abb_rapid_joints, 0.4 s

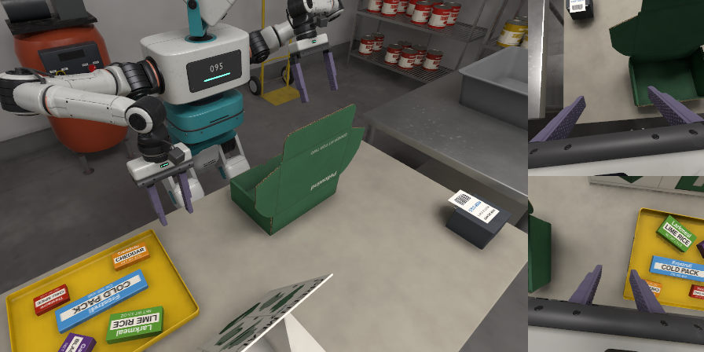R joints 130 63 -124 105 -77 83 40, 462 -344 161, 13 -1 -99, -5 -100 0, 57. L joints 139 60 -101 131 -77 89 69, 394 227 280, 46 0 -89, 0 -100 0, 128. Torso joints 282. Base. Camera 999 -524 734, -58 49 -65, 64 76 1
T_ROB_R: MoveAbsJ [130.3,62.6,-123.8,105.4,-77.4,82.6,40.4], vmax, fine, tool0;
T_ROB_R: g_MoveTo 56.8;
T_ROB_L: MoveAbsJ [138.7,60.3,-100.6,130.7,-76.9,89.4,69.3], vmax, fine, tool0;
T_ROB_L: g_MoveTo 127.8;
Set_torso [282.0];
Set_base [0.0,0.0,0.0];

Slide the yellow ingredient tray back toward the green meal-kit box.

T_ROB_R: MoveAbsJ [114.8,59.3,-122.9,89.3,-77.7,79.1,28.9], vmax, fine, tool0;
T_ROB_R: g_MoveTo 35.8;
T_ROB_L: MoveAbsJ [138.7,60.4,-100.6,130.8,-76.9,89.4,69.3], vmax, fine, tool0;
